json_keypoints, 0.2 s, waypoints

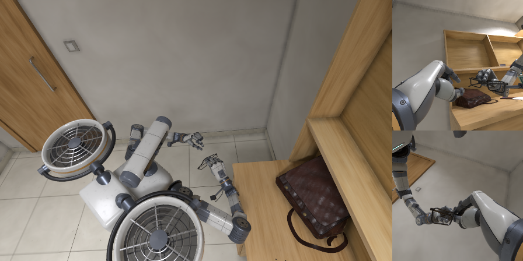R 334 -83 172, 27 93 -25, 7 24 97, 0, tips 15 42 123, 23 50 125, 6 49 125, -10 42 59, -22 41 53. L 384 13 168, -2 -98 -19, -32 19 -93, 7, tips 15 -31 124, 15 -61 125, 6 -44 74, -10 -40 66, -22 -39 60. Camera -115 -557 1226, 41 49 -77, 69 -72 -9
{"right": {"points": [302.0, -194.0, 202.1, 333.6, -85.0, 162.0, 334.9, -80.1, 181.3], "thumb": [15.2, 41.5, 123.4], "index": [23.4, 50.0, 125.1], "middle": [6.1, 49.2, 124.5], "ring": [-9.7, 42.1, 58.7], "little": [-21.8, 40.9, 53.2]}, "left": {"points": [386.1, 130.3, 190.9, 379.6, 15.1, 155.3, 388.1, 10.1, 180.2], "thumb": [14.9, -30.9, 124.4], "index": [15.4, -61.5, 125.3], "middle": [6.2, -43.9, 74.2], "ring": [-9.7, -40.3, 65.8], "little": [-21.6, -39.1, 59.6]}}

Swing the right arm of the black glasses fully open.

{"right": {"points": [301.8, -194.1, 202.3, 333.4, -85.1, 162.1, 334.8, -80.2, 181.5], "thumb": [15.2, 46.0, 121.8], "index": [22.7, 47.4, 124.2], "middle": [6.0, 47.5, 123.6], "ring": [-9.9, 42.1, 58.3], "little": [-21.6, 40.9, 52.7]}, "left": {"points": [385.6, 126.7, 189.8, 379.7, 11.0, 155.6, 387.9, 6.3, 180.6], "thumb": [14.9, -30.8, 124.4], "index": [15.0, -62.4, 125.3], "middle": [6.0, -43.7, 73.3], "ring": [-9.8, -40.4, 65.2], "little": [-21.1, -39.1, 59.0]}}
